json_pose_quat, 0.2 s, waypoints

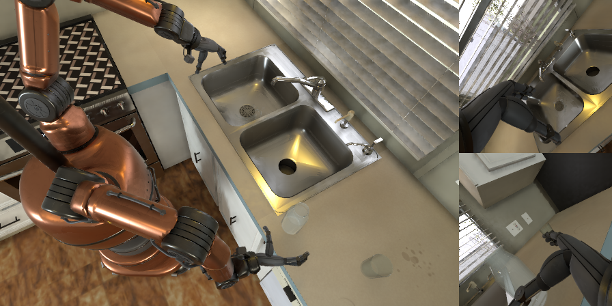R 492 -489 118, 88 47 0, 47 -88 -1, 81, tips 13 -31 89, 17 110 90, 4 111 91, -10 111 88. L 527 72 330, 0 0 -100, -100 0 0, 81, tips 13 10 103, 18 -89 104, 3 -89 105, -11 -90 102. Camera 240 -579 983, 24 44 -87, 88 -48 0
{"right": {"position": [0.492, -0.489, 0.118], "rotation": [0.174, -0.688, -0.169, -0.684], "gripper": 0.081, "thumb": [0.013, -0.031, 0.089], "index": [0.017, 0.110, 0.090], "middle": [0.004, 0.111, 0.091], "ring": [-0.010, 0.111, 0.088]}, "left": {"position": [0.527, 0.072, 0.330], "rotation": [0.000, 0.707, -0.707, 0.000], "gripper": 0.081, "thumb": [0.013, 0.010, 0.103], "index": [0.018, -0.089, 0.104], "middle": [0.003, -0.089, 0.105], "ring": [-0.011, -0.090, 0.102]}}

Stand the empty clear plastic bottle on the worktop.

{"right": {"position": [0.465, -0.504, 0.137], "rotation": [0.178, -0.687, -0.173, -0.683], "thumb": [0.012, -0.031, 0.089]}, "left": {"position": [0.527, 0.073, 0.330]}}
